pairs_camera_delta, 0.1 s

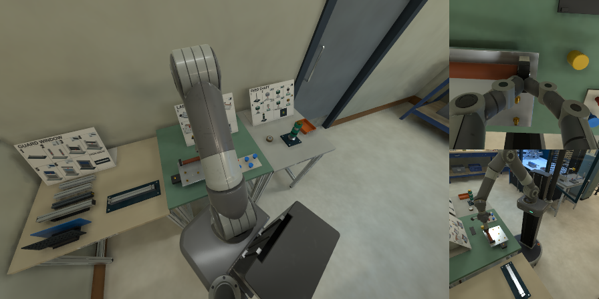R -119 13 955, 0 61 80, 93 -29 22, 0, tips 0 -12 176, 30 125 157, 0 8 179, -30 125 157. Base. Head -45 53. Camera 884, 0 -60 -80

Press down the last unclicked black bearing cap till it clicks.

position x=+0 y=+3 z=+4 thumb thumb_x=+0 thumb_y=+3 thumb_z=-2 index index_x=+0 index_y=-7 index_z=+6 middle middle_x=+0 middle_y=-7 middle_z=-3 ring ring_x=+0 ring_y=-7 ring_z=+6 | base forward=+0 left=+0 turn_left=+0.0
